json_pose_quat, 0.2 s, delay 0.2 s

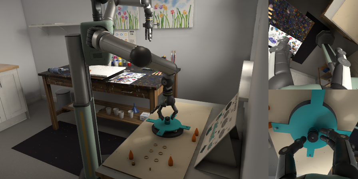R 465 -298 897, -1 -1 -100, -95 31 0, 39, tips 0 -29 145, 23 27 146, 0 27 146, -23 103 129. L 426 387 1311, 0 0 -100, 0 -100 0, 126, tips 0 76 145, 23 -74 147, 0 -74 147, -23 -74 147. Base. Camera 267 -1434 1491, 0 94 -33, 100 -2 -5
{"right": {"position": [0.465, -0.298, 0.897], "rotation": [0.006, 0.588, -0.809, 0.002], "gripper": 0.039, "thumb": [0.000, -0.029, 0.145], "index": [0.023, 0.027, 0.146], "middle": [0.000, 0.027, 0.146], "ring": [-0.023, 0.103, 0.129]}, "left": {"position": [0.426, 0.387, 1.311], "rotation": [0.001, -1.000, 0.000, 0.001], "gripper": 0.126, "thumb": [0.000, 0.076, 0.145], "index": [0.023, -0.074, 0.147], "middle": [0.000, -0.074, 0.147], "ring": [-0.023, -0.074, 0.147]}, "base": [0.000, 0.000, 0.000]}

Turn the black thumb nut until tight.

{"right": {"position": [0.463, -0.298, 0.897], "rotation": [0.003, 0.879, -0.476, 0.000], "thumb": [0.000, -0.029, 0.144], "middle": [0.000, 0.028, 0.146]}, "left": {"rotation": [0.001, -1.000, 0.000, 0.002]}}
